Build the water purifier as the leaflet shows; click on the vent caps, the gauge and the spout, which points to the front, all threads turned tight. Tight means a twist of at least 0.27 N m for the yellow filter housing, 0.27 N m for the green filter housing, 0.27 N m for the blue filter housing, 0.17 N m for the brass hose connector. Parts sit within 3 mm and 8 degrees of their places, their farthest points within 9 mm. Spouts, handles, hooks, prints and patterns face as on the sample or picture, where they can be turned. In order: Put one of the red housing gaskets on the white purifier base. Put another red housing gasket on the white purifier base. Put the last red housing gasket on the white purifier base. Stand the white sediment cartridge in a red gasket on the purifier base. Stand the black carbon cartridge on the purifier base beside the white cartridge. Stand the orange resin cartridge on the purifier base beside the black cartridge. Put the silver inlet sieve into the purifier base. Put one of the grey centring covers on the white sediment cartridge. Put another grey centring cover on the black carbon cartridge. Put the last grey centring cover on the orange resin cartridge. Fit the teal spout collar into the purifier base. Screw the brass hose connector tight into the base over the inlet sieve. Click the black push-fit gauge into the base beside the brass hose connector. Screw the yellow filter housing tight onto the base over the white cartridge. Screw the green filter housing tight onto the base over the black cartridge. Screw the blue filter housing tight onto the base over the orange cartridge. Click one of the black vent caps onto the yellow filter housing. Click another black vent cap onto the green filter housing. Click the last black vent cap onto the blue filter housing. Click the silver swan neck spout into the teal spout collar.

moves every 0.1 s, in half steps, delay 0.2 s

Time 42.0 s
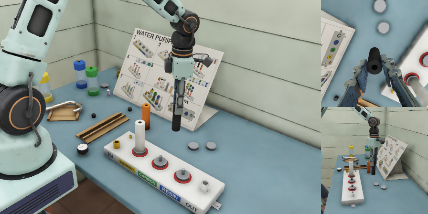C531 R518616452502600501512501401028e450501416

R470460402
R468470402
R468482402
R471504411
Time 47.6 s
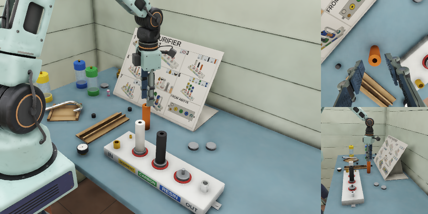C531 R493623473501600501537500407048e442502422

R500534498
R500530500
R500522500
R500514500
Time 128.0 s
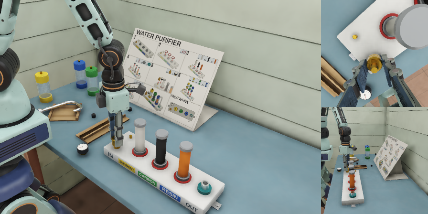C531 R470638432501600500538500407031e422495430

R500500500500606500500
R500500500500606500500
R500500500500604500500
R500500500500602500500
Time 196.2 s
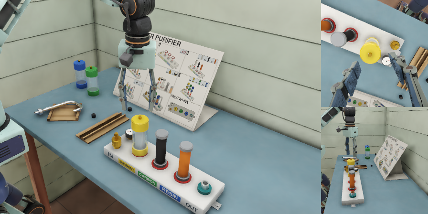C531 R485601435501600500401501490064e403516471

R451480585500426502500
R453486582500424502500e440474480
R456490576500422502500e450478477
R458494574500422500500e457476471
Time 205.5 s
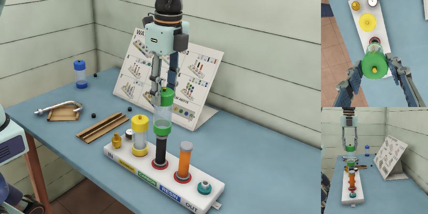C531 R506586414501600500562500578051e420499423

R500502502
R500506502500500502500
R500506502
R500506500
R500508500
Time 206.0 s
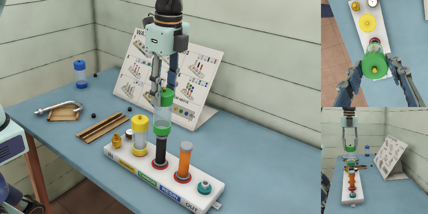C531 R506587414500600500562500578051e420499423

R500514500
R500528500
R500540500
R500558500
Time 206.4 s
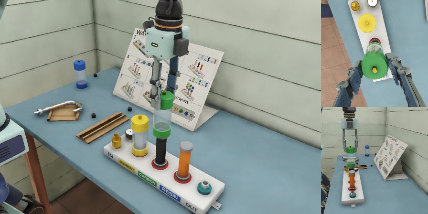C531 R506591415500600500562500578051e421500423

R500570500
R500576500
R500568500
R500558500
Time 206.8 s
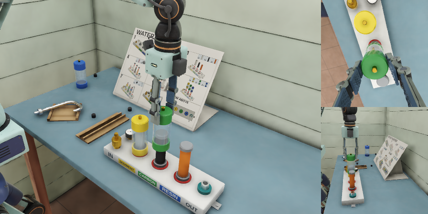C531 R506605415500600500562500578051e425503425

R500544498
R500526500
R500512500
R500506500
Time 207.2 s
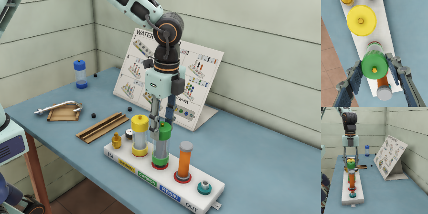C531 R506615415500600500562501578051e429505425

hold
hold
R500504500500546498500
R500502500500590498500
R500502500502606500500
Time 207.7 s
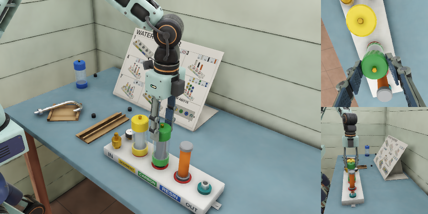C531 R506615415500600500565500576051e429505425

R500502500500610498500
R500502500500610498500e501508532
R500502500500610500500
R500502500500610500500
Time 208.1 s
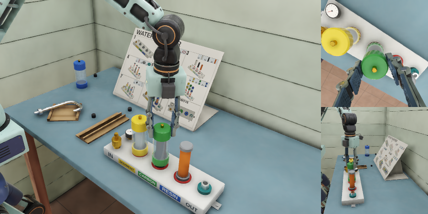C531 R506615415500600501600500507051e429506429

R500502500500608500500
R500502500500610500500e500516538
R500502498500610500500
R500502498500610500500
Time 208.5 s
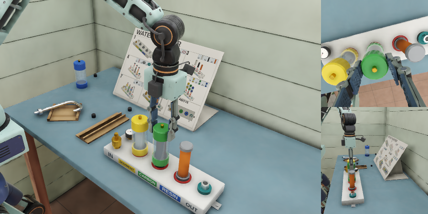C531 R506616414501600501566500425051e429509438

R500502498500610500500
R500502498500610500500e504524541
R500502498500612502500
R500502498500612502500
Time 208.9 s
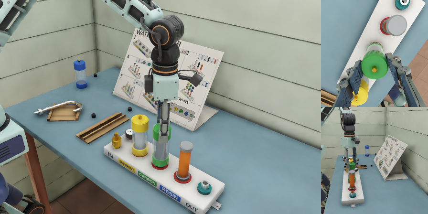C531 R506616414502600501490501400051e430513446

R498502498500610500500
R498502498500610500500e506532541
R498502498500608500500
R498502498500608500500
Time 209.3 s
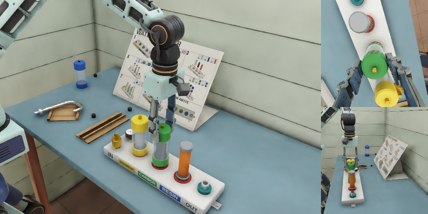C531 R506616414502600500427502432051e431517451

R498502498500610500500
R498502500500608502500e511540533
R498502500500604502500
R498502500498564502500
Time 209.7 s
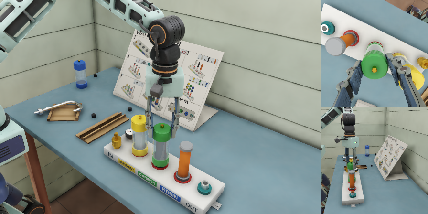C531 R506616414502600500400502507051e432524459

hold
R500502498500504500500
hold
hold
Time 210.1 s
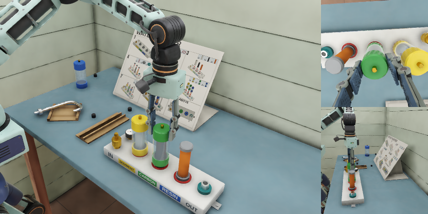C531 R506616414501600499410502544051e433529463

R498502498500500500514
hold
hold
hold
R502500502500492500500
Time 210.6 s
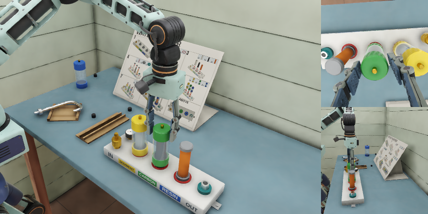C531 R506616414501600499410502544065e433529463

R502500502500456502500
R500500500500416502500e496476479
R500498500502396500500
R500498502502394500500
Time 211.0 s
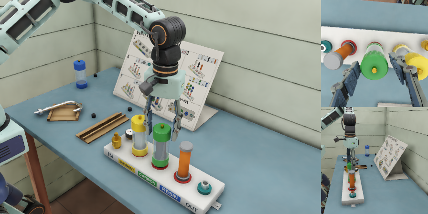C531 R506616414501600499401501513065e433526460

R500498500500394500500e493470471
R500500500500396500500
R500500500500396500500
R500500500500394500500e495474467
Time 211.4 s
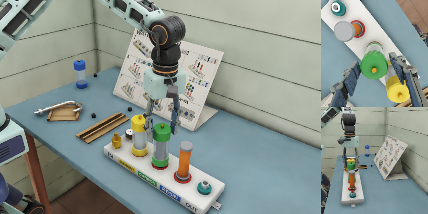C531 R506616414501600499416501446065e432521455

R500500500500392500500
R502500502500394500500
R500500500500394500500
R500500500500396500500e497482472
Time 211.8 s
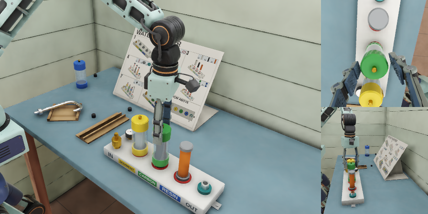C531 R506616414501600500491500400065e430513446

R500500500500396500500
R500500500500394500500
R500500500500394500500
R500498500500396500500e497488472
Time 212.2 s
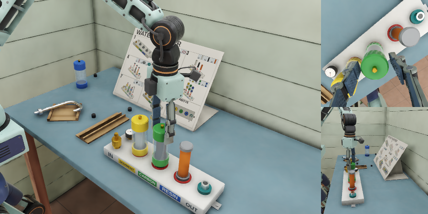C531 R506616414501600500557499418065e430510441

R500498502500396500500
R500500500500394500500
R500500500500394500500
R500500500500394500500
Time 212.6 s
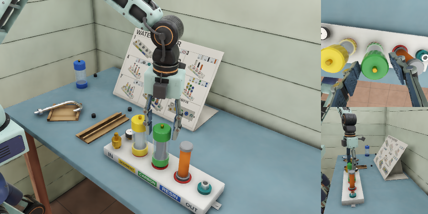C531 R506616415501600500600499493065e429507432

R498500500500396500500e500494478
R500500500500396500500
R500500500500396500500
R500500500500404500500
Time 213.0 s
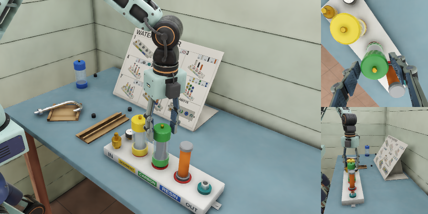C531 R506616414501600500581500559065e429505427

R500500500502438500500
R500500500502478500500
hold
hold
